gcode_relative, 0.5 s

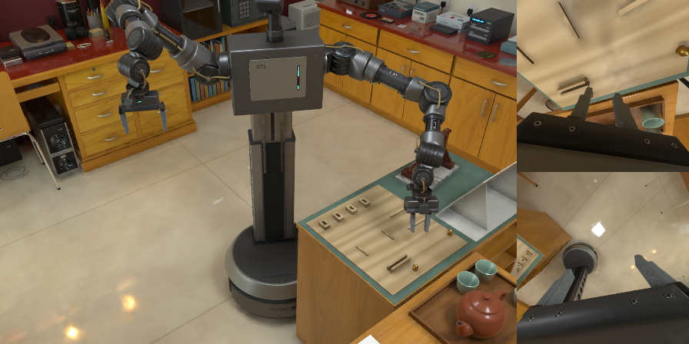R 421 -471 544, 0 0 -100, 0 -100 0, 110. L 569 455 116, 29 -1 -96, 14 99 3, 38. Base. Camera 1785 -225 1332, -80 7 -59, 11 99 -3

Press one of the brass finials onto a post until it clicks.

T2 G91 G1 X66.9 Y-34.3 Z-42.5 A-1.8 B-2.2 C5.7 S38.1
